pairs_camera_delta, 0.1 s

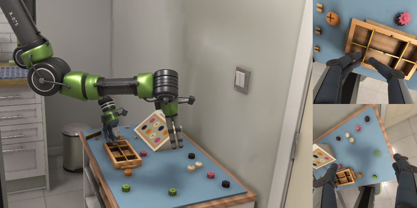R 61 91 1122, 18 82 54, 9 53 -84, 126, tips 0 -75 146, 12 74 147, -12 74 147. L -192 161 1441, 2 91 41, 57 33 -75, 16, tips 0 17 145, 12 -16 147, -12 -16 147. Base. Camera 683, 5 -95 -31

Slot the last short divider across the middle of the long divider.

R: position x=+1 y=+1 z=+0 | L: position x=-42 y=-19 z=+55 rotation rx=+4.8 ry=-4.4 rz=-3.4 grip=+1 thumb thumb_x=+0 thumb_y=-1 thumb_z=+0 index index_x=+0 index_y=+0 index_z=+0 middle middle_x=+0 middle_y=+0 middle_z=+0 | base forward=+0 left=+0 turn_left=+0.0
